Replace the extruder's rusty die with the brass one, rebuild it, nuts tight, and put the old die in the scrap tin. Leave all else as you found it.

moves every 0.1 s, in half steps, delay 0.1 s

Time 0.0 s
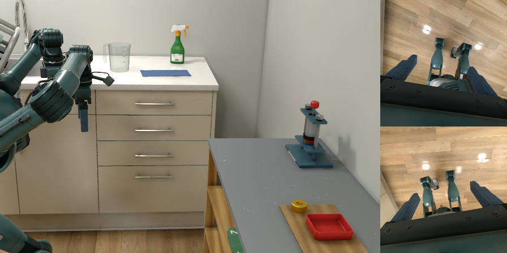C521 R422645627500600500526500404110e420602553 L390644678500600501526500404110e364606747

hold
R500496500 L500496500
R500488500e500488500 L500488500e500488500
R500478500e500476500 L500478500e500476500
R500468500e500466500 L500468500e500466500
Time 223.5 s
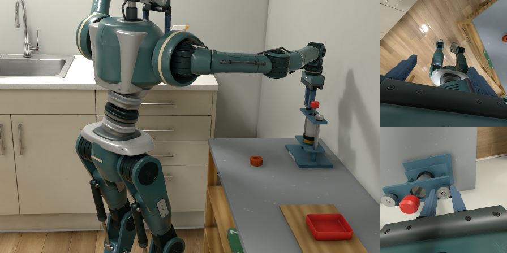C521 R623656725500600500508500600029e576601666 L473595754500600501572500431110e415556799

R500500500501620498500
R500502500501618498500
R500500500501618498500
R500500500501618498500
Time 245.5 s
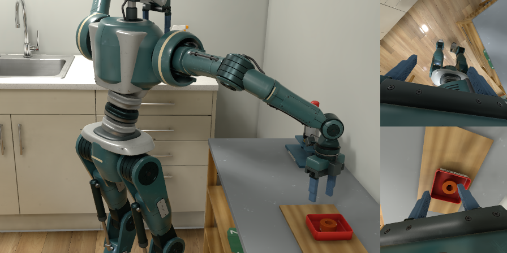C521 R600673581501600499583500556060e532586584 L473595754500600501572501431110e415556799

R468454523
R479472515
hold
hold
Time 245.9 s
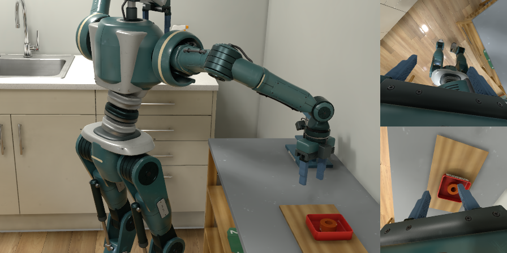C521 R595666584500600499583500556060e526581582 L473595754500600501572501431110e415556799

R500502500
hold
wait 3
R498500499
hold
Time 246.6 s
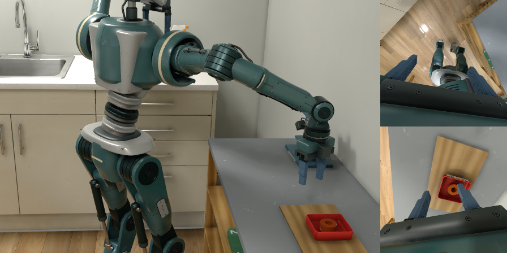C521 R595666584500600500583500556060e526581582 L473595754500600501572500431110e415556799

hold
hold
hold
hold
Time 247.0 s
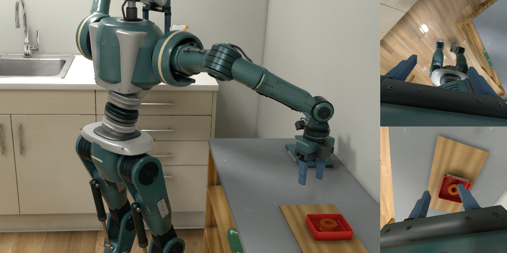C521 R595666584500600500583500556060e526581582 L473595754500600501572500431110e415556799

hold
hold
hold
hold
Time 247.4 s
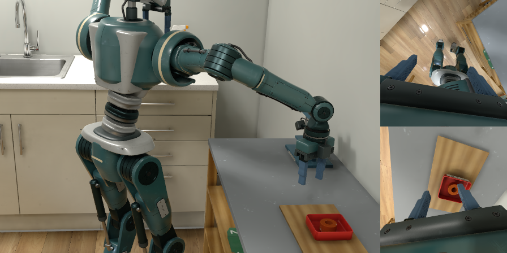C521 R595666584500600500583500556060e526581582 L473595754500600501572500431110e415556799

done
